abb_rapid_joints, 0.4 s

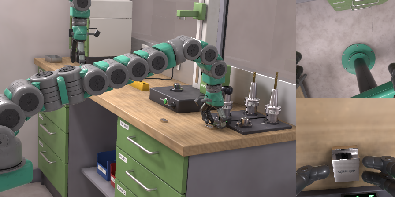R joints 23 26 1 -1 3 33 -93, 815 -530 910, 16 -1 -99, 35 94 4, 43, tips 0 -30 129, 12 30 131, -12 30 131. L joints -29 8 0 15 1 32 88, 530 -54 1114, 0 0 -100, -52 -85 0, 126, tips 0 75 145, 12 -74 147, -12 -74 147. Camera -766 -1522 1460, 74 63 -24, 66 -75 5
T_ROB_R: MoveAbsJ [22.9,25.8,0.6,-1.4,2.9,33.1,-92.8], vmax, fine, tool0;
T_ROB_R: g_MoveTo 42.9;
T_ROB_R: Set_thumb [0.0,-30.2,129.4];
T_ROB_R: Set_index [11.5,30.0,130.5];
T_ROB_R: Set_middle [-11.5,29.5,130.6];
T_ROB_L: MoveAbsJ [-28.6,7.9,-0.3,15.3,0.6,31.7,87.5], vmax, fine, tool0;
T_ROB_L: g_MoveTo 126.1;
T_ROB_L: Set_thumb [0.0,75.2,145.4];
T_ROB_L: Set_index [11.5,-74.1,146.5];
T_ROB_L: Set_middle [-11.5,-74.1,146.5];

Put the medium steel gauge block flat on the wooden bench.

T_ROB_R: g_MoveTo 17.0;
T_ROB_R: Set_thumb [0.0,-19.3,126.0];
T_ROB_R: Set_index [11.5,21.5,128.1];
T_ROB_R: Set_middle [-11.5,20.9,128.2];
